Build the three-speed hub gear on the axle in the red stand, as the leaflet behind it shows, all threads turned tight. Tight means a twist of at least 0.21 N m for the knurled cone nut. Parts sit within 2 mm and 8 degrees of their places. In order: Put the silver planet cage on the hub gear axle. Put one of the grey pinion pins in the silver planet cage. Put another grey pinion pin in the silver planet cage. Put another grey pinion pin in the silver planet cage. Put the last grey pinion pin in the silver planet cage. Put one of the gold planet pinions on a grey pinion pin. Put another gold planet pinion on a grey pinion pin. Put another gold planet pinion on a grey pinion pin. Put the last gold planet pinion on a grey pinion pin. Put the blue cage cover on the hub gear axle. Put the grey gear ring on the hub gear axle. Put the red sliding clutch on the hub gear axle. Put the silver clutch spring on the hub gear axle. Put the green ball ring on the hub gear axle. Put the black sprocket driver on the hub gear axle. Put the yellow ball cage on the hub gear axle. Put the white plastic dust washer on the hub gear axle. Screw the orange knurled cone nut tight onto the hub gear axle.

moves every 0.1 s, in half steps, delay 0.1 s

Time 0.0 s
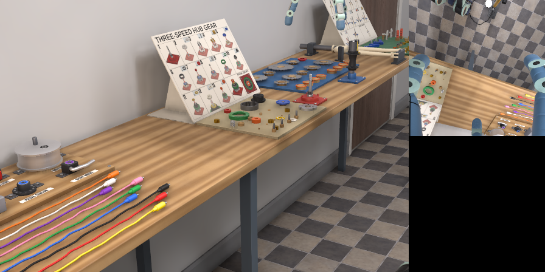C519 R565550588500600500430500428142t500418647i571541647m429541647e649477611

hold
B505500500
B519500500
B534500500
B544500500
B545500500
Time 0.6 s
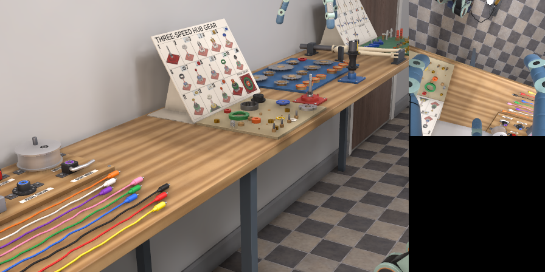C519 R559550595500600500430500428142t500418647i571541647m429541647e644477616

B535500500
B518500500
hold
hold
hold
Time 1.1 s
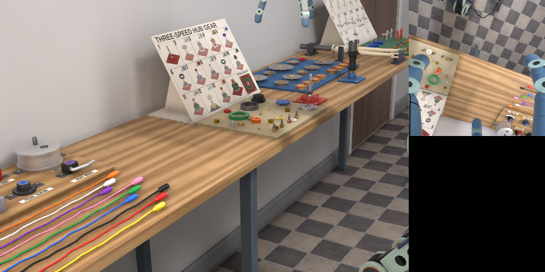C519 R549550604500600500430500428142t500418647i571541647m429541647e633477627

hold
hold
hold
R502500501t500501500i499500500m501500500
R503506510t500512500i490494500m510494500
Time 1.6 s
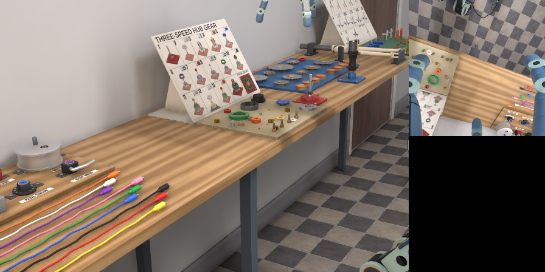C519 R550550604500600500430500428142t500418647i571541647m429541647e633477626

R504516522
R512530542t500510499i491495499m509495499
R518544564t500507499i491495499m509495499
R523556581t500505500i490494500m510494500
R523564591t500505500i490494500m510494500
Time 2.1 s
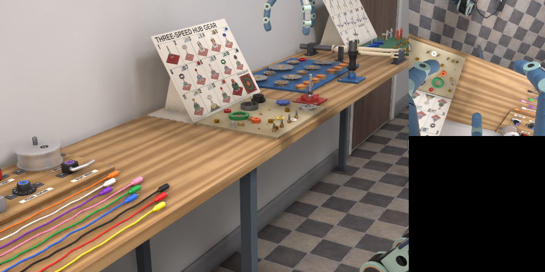C519 R553558615500600500430500428114t500434646i556532646m444532646e636476628

R527570596500502500500t500506500i489494500m511494500
R527568596t500508500i490494500m510494500
R527568596t500508500i490494500m510494500
R525570597t500509500i496497500m504497500
R525570597502502501500t500509500i496498500m504498500
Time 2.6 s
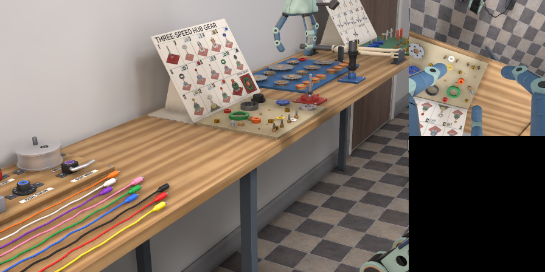C519 R560577642500600499430499429083t500445647i541523647m459523647e638476632

R526570594t500509500i496498500m504498500
R526570594t500501500i498499500m502499500
R525572597t500508499i488493498m512493498
R523574597t500505500i499499500m501499500
R524574595504502499500
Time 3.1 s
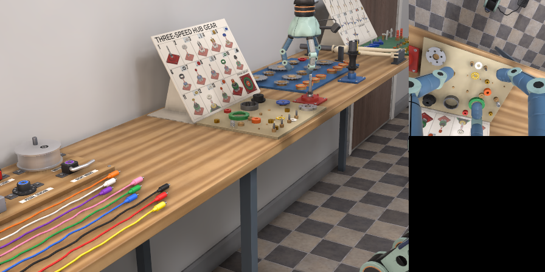C519 R568597668500600499429499430063t500456646i533519646m467519646e631479639

R524576593
R523576591
R520570578
R515562562
R509546541
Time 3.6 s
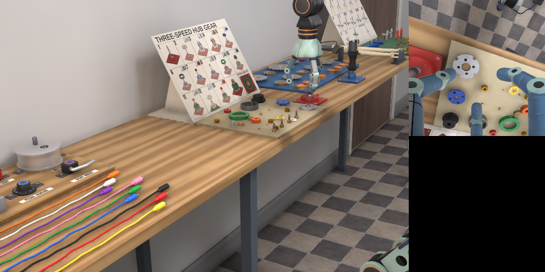C519 R575617692500600499428500430067t500458646i536521647m464521647e620488653

R504528522
R500514508
hold
hold
R500500500
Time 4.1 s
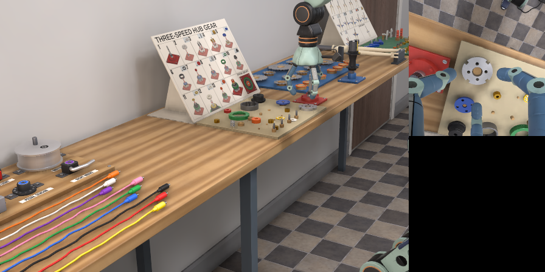C519 R576623696500600500428500430067t500458646i536521647m464521647e617492659

R502504499
R504516499
R504528499500498500500
R503536497
R501536498500498500500
R500526500
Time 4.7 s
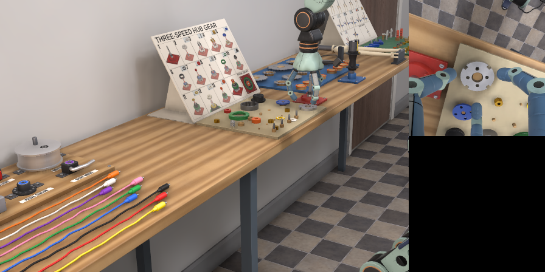C519 R576628696500600500429500430067t500458646i536521647m464521647e615495661

R500514500
R502506499
hold
hold
Rt500505500i496498500m504498500
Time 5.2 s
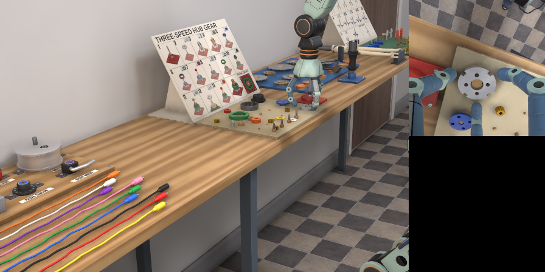C519 R577632696500600500429500429067t500458646i536521647m464521647e613497663

hold
Rt500505500i496498500m504498500
Rt500505500i496498500m505498500
Rt500505500i496498500m505498500
Rt500505500i496498500m504497500
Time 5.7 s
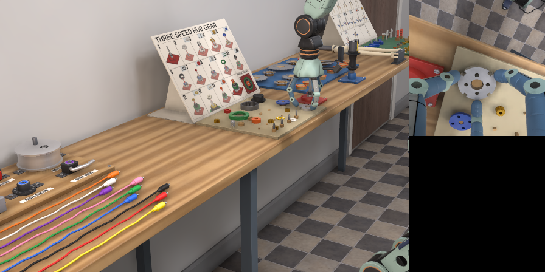C519 R577632696500600500429500429055t500465647i531518647m469518647e613497663

Rt500505500i496498500m504497500
Rt500505500i496497500m500499500
Rt500505500i501500500m499501500
Rt500505500i501501500m499501500
Rt500505500
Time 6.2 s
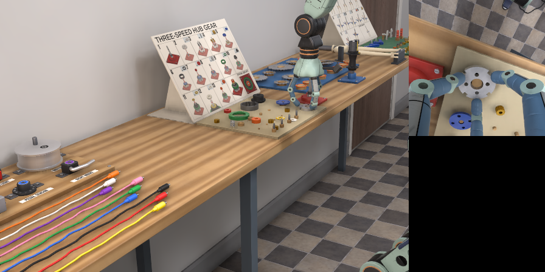C519 R577632696500600500429500429046t500473647i529516647m471517647e613497663

Rt500505500
Rt500505498i492495498m508495498
Rt500511495i484490494m516491494
R498504499t500516493i479487491m521488491
Rt500516493i479488491
hold
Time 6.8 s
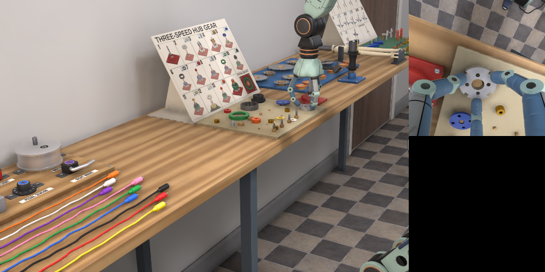C519 R577632696500600500429500429043t500474647i527515646m472515646e613497663

hold
R500494500
R500480500
R501456504
R504438513498504501500
R508426537498514501500
R515422562500524500500
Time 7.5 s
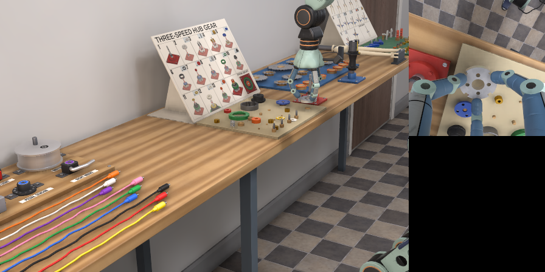C519 R577623697500600500428500430043t500474647i527516647m472516647e617492660

R520430578500530500500
R519442582500532500500
R517460576500528500500
R513480563500522500500
R509500541499514498500
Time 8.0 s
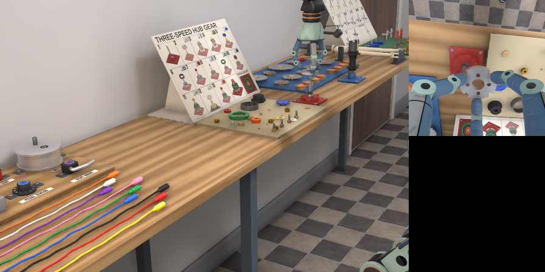C519 R582606717499600499413499451043t500474646i527516647m472516647e624490662

R505512519502508499500
R502510506
hold
hold
R502506499
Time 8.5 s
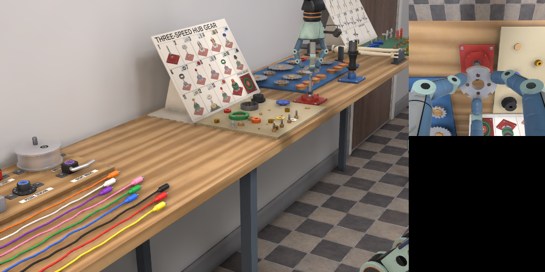C519 R583607723500600500409500458043t500474646i527516647m472516647e624492665

R502514501
R502522501499502498500
R502528499
R500538500500500500500
R500548500
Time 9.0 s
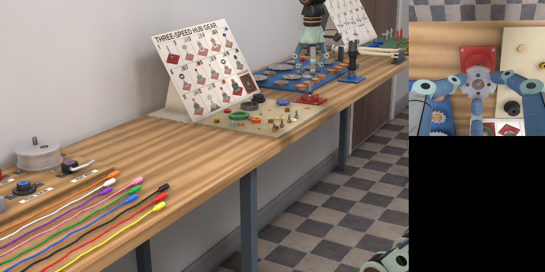C519 R584612723500600500409500458043t500474646i527516647m472516647e622494667

R500552500
R500550500
R500542500
R500532500
R499522498
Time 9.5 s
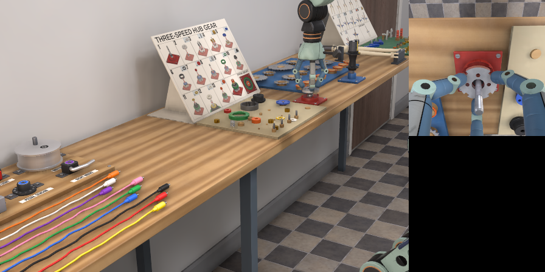C519 R584625723500600500409500458043t500474646i527516647m472516647e618500672

R500514500
R500506500
hold
hold
R500500500
Rt500509496i486492494m514492494
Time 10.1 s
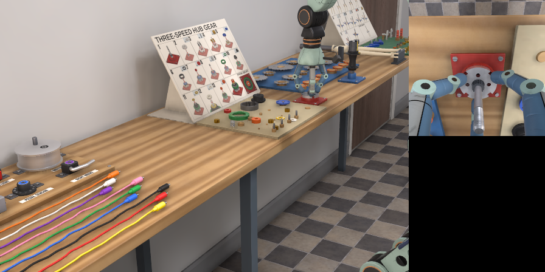C519 R584629723500600500409500458043t500475646i527516647m472516647e617502674

Rt500495499i498499498m502499498
Rt500486500i507504500m493504500
Rt500484500i508506500m491505500
Rt500489501i508505501m492505501
Rt500496500
Ri501501500m499501500
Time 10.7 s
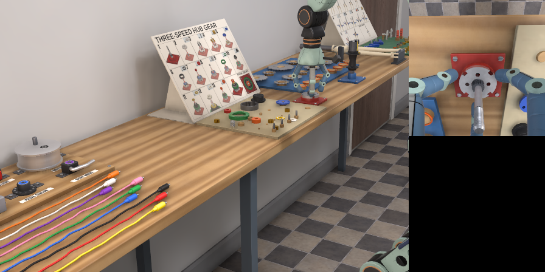C519 R584629723500600500409500458064t500459646i534520646m465520646e617502674

hold
hold
R500488500
R499472496t500505500i495497500m505497500
R493452481500502500500t500511500i490494500m510494500
R484440459500506500500t500511500i490494500m510494500
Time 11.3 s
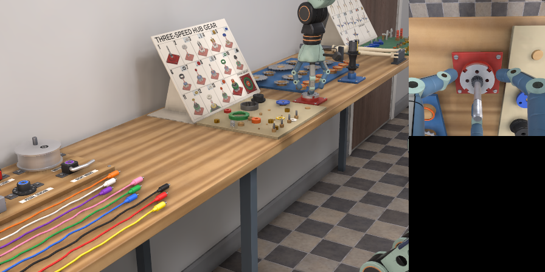C519 R583625722500600500409500458061t500461646i533519646m467519646e618500673

R473448426500510500500t500511500i490494500m510494500
R462462402500514500500t500511500i490494500m510494500
R457478391498516501500t500511500i490494500m510494500
R456490388498516501500t500501500i498499499m502499499
R456500388498518501500t500506498i491495496m509495496
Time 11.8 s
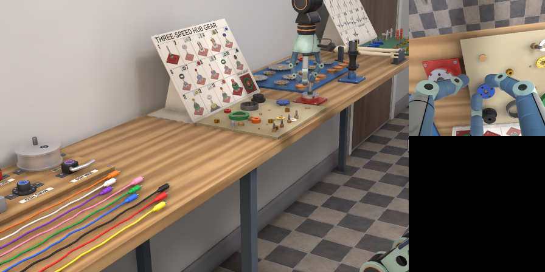C519 R574614699500600500405500469025t500480646i518510647m482510647e620490658

R457508390498518501500t500502499i498499499m502499499
R462518401498514501500t500508498i491495497m509495497
R470524421498510501500t500511495i487492493m513492493
R480524450498506501500t500513494i484490491m516491491
R491522475498504501500t500496502i505502503m496503503
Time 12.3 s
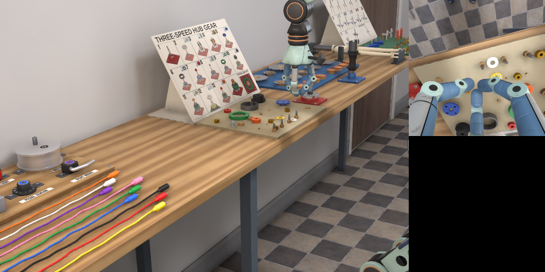C519 R564618673500600500402500482001t500490642i506503641m493503641e616488648

R497514490t500494503i506504504m494504504
Rt500493503i506505504m494505504
Rt500502500i496498499m503498499
Rt500510496i488493493m512493493
R500502500t500512494i485491491m515491491
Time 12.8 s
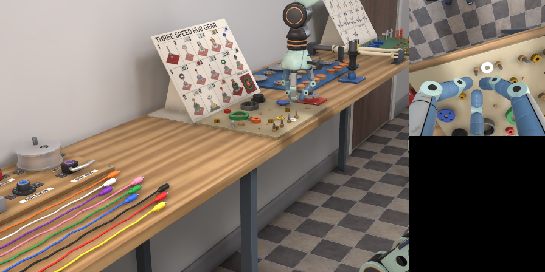C519 R563620670500600500401500483002t500488644i507504643m493504642e614489648

R500516500t500497502i503502503m497502503
R502530501t500493504i508506505m492506505
R502536501
R502536499
R502526499
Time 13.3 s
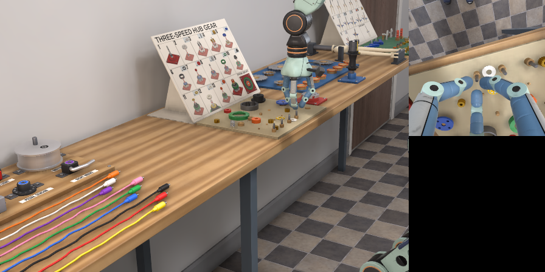C519 R563626671500600500401500483014t500484646i512507646m487507646e610492650

R500514500
R500508500
hold
hold
Rt500505500i496498500m504498500
hold
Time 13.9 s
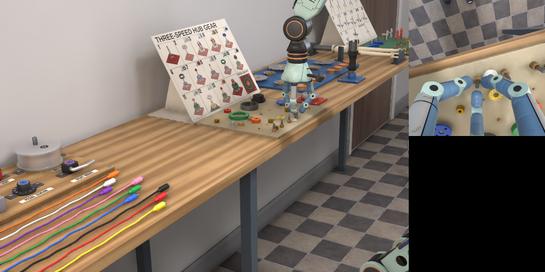C519 R563630671500600500401500483016t500484647i513508646m486508646e608494651

Rt500505500i496497500m504498500
Rt500505500i496497500m504497500
Rt500505500i496497500m504497500
Rt500505500i495497500m504497500
Rt500503498i496498497m504498497
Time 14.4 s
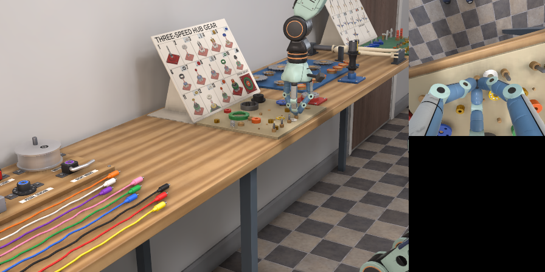C519 R563630671500600500401500483003t500491647i509505647m491505647e608494651

Rt500506495i491495493m509495493
Rt500510493i486492490m514492490
hold
Rm512493493
hold
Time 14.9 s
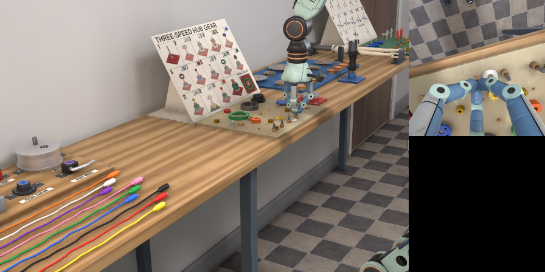C519 R563630671500600500401500483001t500492646i507504646m492504646e608494651

hold
R500490500
R500476500
R503458503
R506440513
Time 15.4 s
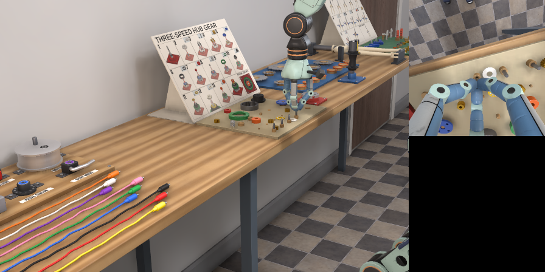C519 R563626671500600500401500483001t500492646i507504646m492504646e610493650

R513432538500504500500
R523430566500510500500
R530438587499512498500
R534448599499514498500
R535458604500516500500
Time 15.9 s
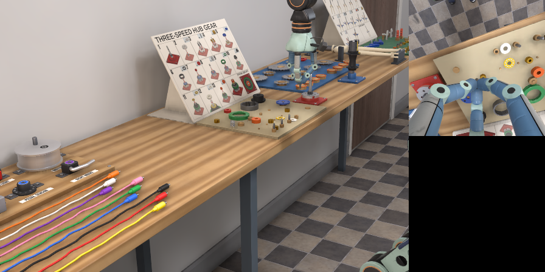C519 R569608687500600499400500490001t500492646i507504646m492504646e621486649

R535468604502516499500
R534478601501516498500
R533488595502514499500
R527504575502510499500
R518522551502506499500
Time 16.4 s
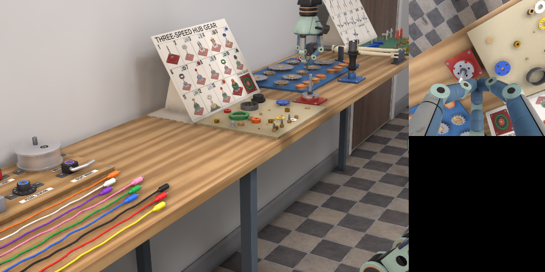C519 R579602714500600499400500505001t500492646i507504646m492504646e625488658

R508546527
R500564508
R498572501
R499566498
R499548498
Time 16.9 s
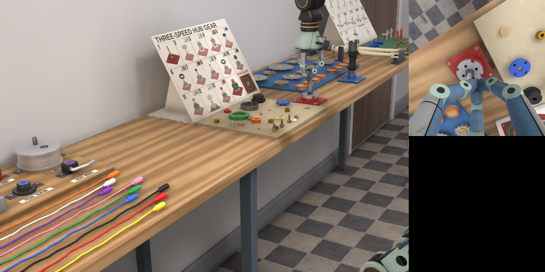C519 R580617719500600500400500506001t500492646i507504646m492504646e621495666

R499530498500502500500
R500514500
R500504500500500500500
hold
hold
R502504499
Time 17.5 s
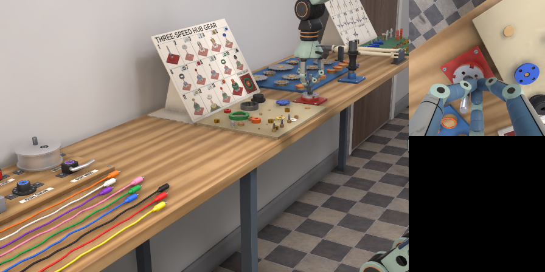C519 R580622719500600500400500507001t500492646i507504646m492504646e618498669

R502510501
R501516502
R500516500
R500514500
R500510500
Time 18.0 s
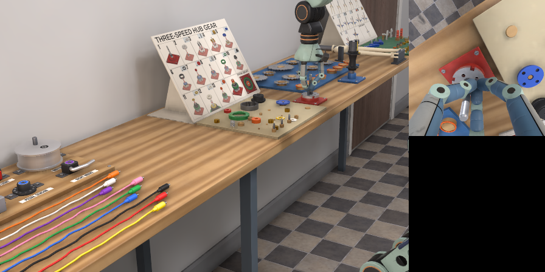C519 R581626719500600500400500507001t500492646i507504646m492504646e617500671

R500506500
hold
hold
hold
Rt500505497i494496496m507496496
Rt500501500i499500500m501500500
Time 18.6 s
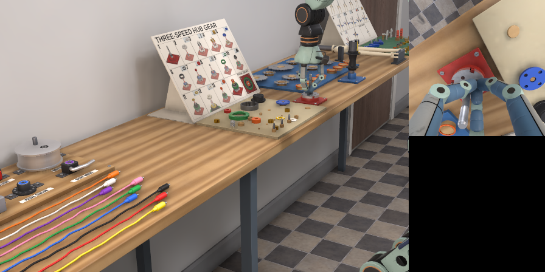C519 R581627719500600500400500507001t500492646i507504646m492504646e617500671

Rt500498500i502501500m498501500
Rt500497500i502501500m497501500
hold
Rm499501500
Rt500499500i501501500
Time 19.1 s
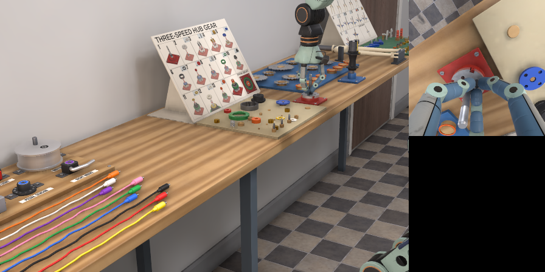C519 R581627719500600500400500507007t500488646i510505646m489506646e617500671

Rt500499500i502501500m499501500
Rt500498500
Ri501501500
hold
R500492500
R500478500
R500454500
R500424500
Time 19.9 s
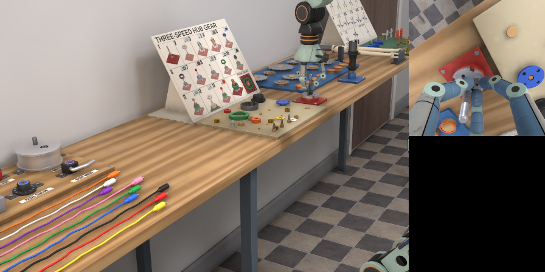C519 R581623719500600500400500507010t500486646i511506646m488507646e619497669

R501408498t500498500i502502500m498501500
R501406496
R489422476500502500500
R476452442500506500500
R463480413499512498500
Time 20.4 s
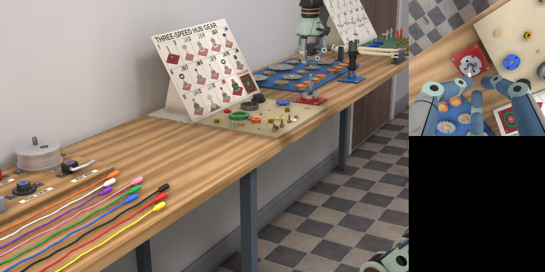C519 R580602717500600500400500508014t500485646i513508646m487507646e625489660

R456506396498514499500
R454524386498516501500
R453534384500516500500
R453542384500516500500
R454546388499514502500
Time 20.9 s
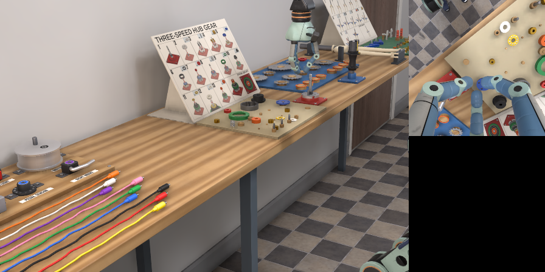C519 R568604688501600501402500521015t500484646i513508646m487508646e623485649

R456552396499514502500
R463554413498512501500
R474548435498508501500
R483536463
R494522485
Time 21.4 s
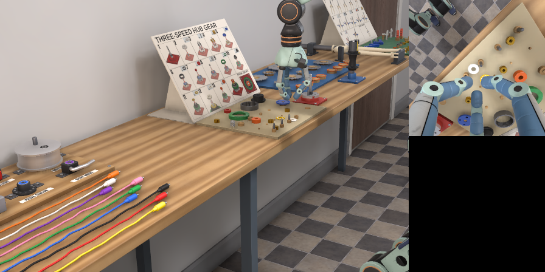C519 R557617663501600501405500532015t500484646i513508646m487508646e612489644

hold
R500502500498500501500
R500500500
hold
R500508500
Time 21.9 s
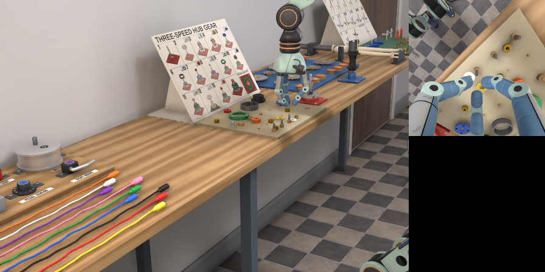C519 R556620661500600500405500532015t500484646i513508646m487508646e610490644

R500524500
R502534499
R500536500
R500530500
R500522500
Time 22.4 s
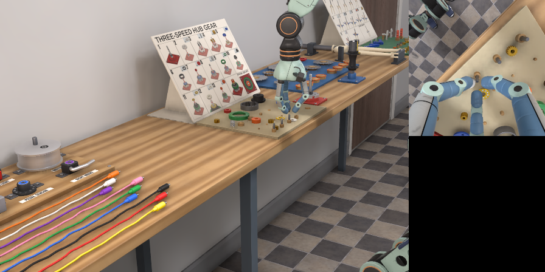C519 R557626661500600500405500532015t500484646i513508646m487508646e606493646

R500512500
hold
hold
Rt500504500i496497500m504498500
hold
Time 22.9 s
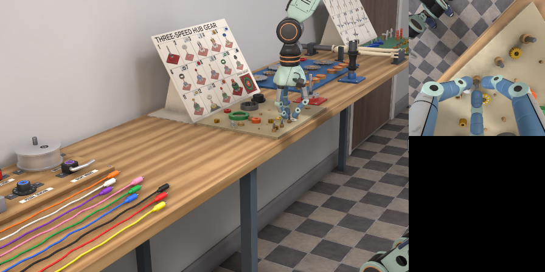C519 R557630661500600500405500532015t500485646i513508646m487508646e604495646

Rt500504500i496497500
Rt500504500i496497500m504498500
Rt500504500i496498500m504498500
Rt500504500i496498500m504498500
Rt500501499i497498498m503498498
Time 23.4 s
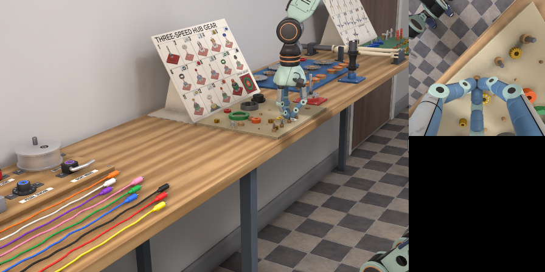C519 R557630661500600500405500532003t500491647i508505647m491505647e605495646

Rt500505497i492495495m508495495
Rt500509494i487492491m512493491
Rt500510494i487493491m513493491
Rm512493492
Rt500509495
hold
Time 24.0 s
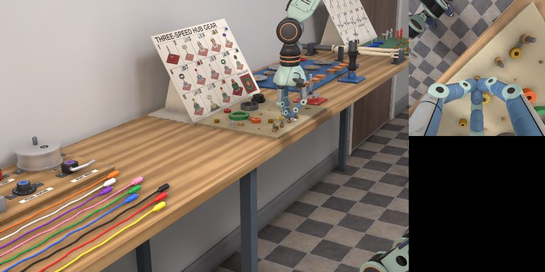C519 R557630661500600500405500532001t500491645i507504646m493504646e605495646

hold
R500490500
R502476499
R503454503
R505436511500502500500
R515424533500504500500
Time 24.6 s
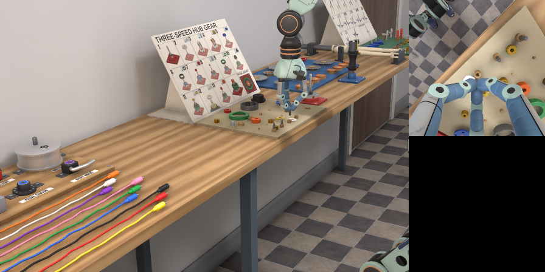C519 R557622661500600500405500532001t500491645i507504646m493504646e608492645

R531422558500506500500
R541434580500510500500
R547448595499512498500
R549460601499514498500
R552470606501514498500
